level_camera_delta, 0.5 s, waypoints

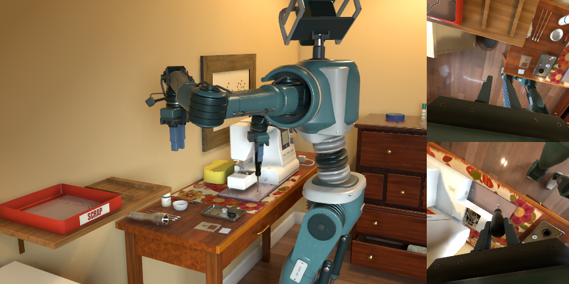R 177 431 1709, 1 97 26, 20 25 -95, 25. L -112 287 1286, 0 100 1, 48 0 88, 24. Base. Camera 1382, 0 21 98, 100 2 0

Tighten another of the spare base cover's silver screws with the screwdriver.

R498499501499378467475 L500500500500500500501 B500500500
